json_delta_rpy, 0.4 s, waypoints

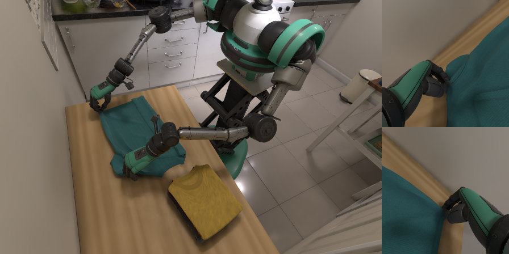R 676 -188 818, 20 3 -98, 98 3 20, 0, tips 12 47 121, 17 59 126, 4 56 126, -12 50 122, -27 51 110. L 668 160 813, 10 -2 -100, -98 20 -10, 0, tips 16 -45 121, 21 -59 126, 4 -55 124, -12 -52 122, -28 -54 110. Base. Camera 749 517 1485, -43 -49 -76, -82 56 11

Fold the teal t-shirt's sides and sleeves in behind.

{"right": {"position": {"x": -7.9, "y": -0.9, "z": 11.3}, "rotation": {"roll": 0.5, "pitch": -5.2, "yaw": 0.0}, "thumb": {"thumb_x": 6.4, "thumb_y": 23.2, "thumb_z": -12.3}, "index": {"index_x": 2.7, "index_y": -21.0, "index_z": -8.9}, "middle": {"middle_x": 0.8, "middle_y": -10.4, "middle_z": -5.3}, "ring": {"ring_x": 0.0, "ring_y": -0.1, "ring_z": 0.0}, "little": {"little_x": 0.1, "little_y": 0.0, "little_z": 0.0}}, "left": {"position": {"x": -11.5, "y": -0.1, "z": 12.8}, "rotation": {"roll": -1.1, "pitch": -6.4, "yaw": 3.8}, "thumb": {"thumb_x": 3.6, "thumb_y": -22.8, "thumb_z": -12.2}, "index": {"index_x": -1.4, "index_y": 19.3, "index_z": -7.9}, "middle": {"middle_x": 0.4, "middle_y": 6.7, "middle_z": -3.2}, "ring": {"ring_x": 0.0, "ring_y": -0.3, "ring_z": 0.0}, "little": {"little_x": 0.1, "little_y": -0.7, "little_z": 0.0}}}
